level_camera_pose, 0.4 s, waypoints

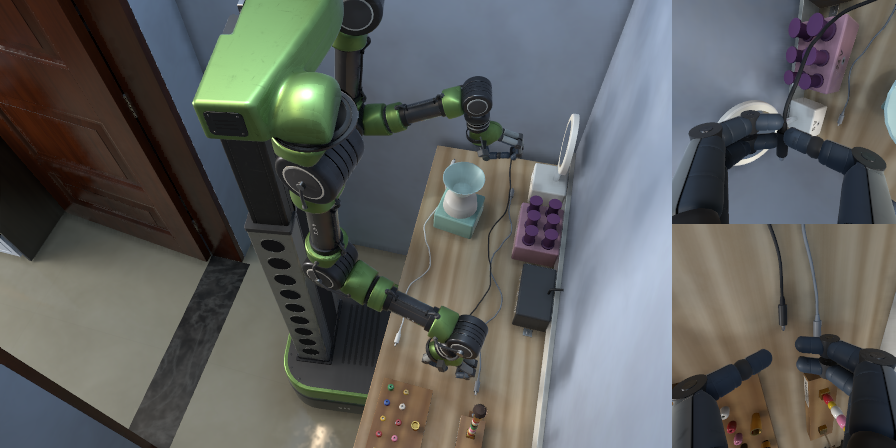R 158 1440 492, 23 97 -8, 92 -24 -31, 23, tips 0 -20 129, 12 19 130, -12 19 130. L 361 1232 1004, 71 67 -21, -64 74 19, 2, tips 0 9 123, 12 -9 130, -12 -11 131. Base. Camera 2318, -8 83 55, 100 10 0
R539860373523597492592476469023t500500500i500500500m500500500 L590808501571567479436574519002t500500500i500500500m500500500 B500500500

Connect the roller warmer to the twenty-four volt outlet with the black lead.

R546871380514599495592485463023 L590808501571567479436574519000t500486491i500516489m500519487
